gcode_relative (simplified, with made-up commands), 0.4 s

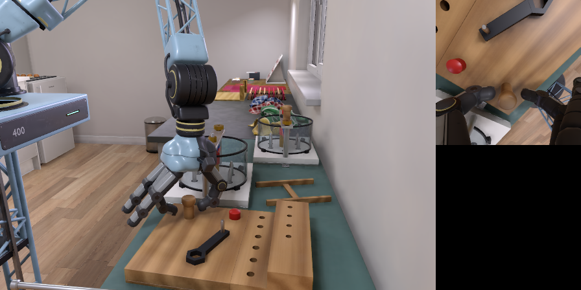R 537 -26 46, -6 -4 -100, -81 -58 7, 46, tips 0 -36 158, 30 125 157, 0 34 160, -30 125 157. Camera 731 -689 406, -18 94 -29, 98 18 -1

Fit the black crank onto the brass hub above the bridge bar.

G91 G1 X2.0 Y-3.5 Z32.0 A-0.1 B0.4 C-3.0 S37.5
M100 (thumb) 0.0 4.7 0.7
M100 (middle) 0.0 -4.3 0.1
